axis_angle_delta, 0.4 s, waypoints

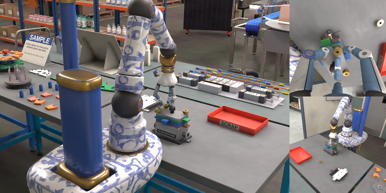R 431 83 143, 0 0 -100, 67 -74 0, 29, tips 0 -23 146, 20 12 147, -19 11 146. Base. Camera -877 -813 784, 73 57 -36, 62 -79 1

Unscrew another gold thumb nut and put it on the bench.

position: 0.0 0.0 -0.4; rotation: 0.00 0.00 -1.00 56.0; gripper: 3.0; thumb: 0.0 0.0 0.0; index: 0.0 0.0 0.0; middle: 0.0 0.0 0.0
base: 0.0 0.0 0.0
